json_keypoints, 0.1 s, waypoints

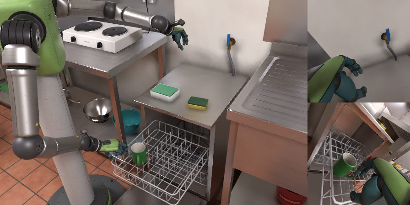R 277 -119 406, 28 3 -96, 93 23 28, 46, tips 15 16 124, 24 77 125, 7 78 125, -10 40 66, -21 39 59. L 704 212 803, 33 0 -94, -57 -80 -20, 35, tips 15 -22 124, 23 -71 125, 6 -72 125, -10 -40 66, -22 -39 60. Camera 346 -1115 1361, 11 82 -56, 98 -17 -7
{"right": {"points": [242.4, -122.3, 520.9, 245.8, -126.2, 396.5, 307.3, -111.1, 415.3], "thumb": [14.8, 16.4, 124.0], "index": [23.9, 77.2, 125.3], "middle": [6.5, 77.7, 125.1], "ring": [-10.2, 40.0, 65.5], "little": [-21.4, 38.9, 59.2]}, "left": {"points": [663.6, 212.1, 916.1, 688.1, 190.1, 797.5, 719.4, 233.7, 808.5], "thumb": [15.0, -21.7, 123.6], "index": [23.5, -71.1, 125.0], "middle": [6.4, -71.8, 125.0], "ring": [-10.1, -40.0, 65.8], "little": [-21.6, -38.7, 59.6]}}

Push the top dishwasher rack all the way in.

{"right": {"points": [173.5, -176.4, 522.7, 160.8, -185.7, 396.5, 239.2, -160.5, 415.0], "thumb": [14.8, 7.2, 124.2], "index": [23.9, 86.9, 125.2], "middle": [6.3, 86.6, 125.0], "ring": [-10.4, 40.4, 65.2], "little": [-21.0, 38.9, 59.5]}, "left": {"points": [662.8, 210.7, 915.8, 688.2, 190.0, 797.2, 719.3, 233.8, 808.9], "thumb": [15.1, -21.8, 123.6], "index": [23.5, -71.0, 125.0], "ring": [-10.2, -40.2, 65.4], "little": [-21.3, -38.6, 59.7]}}
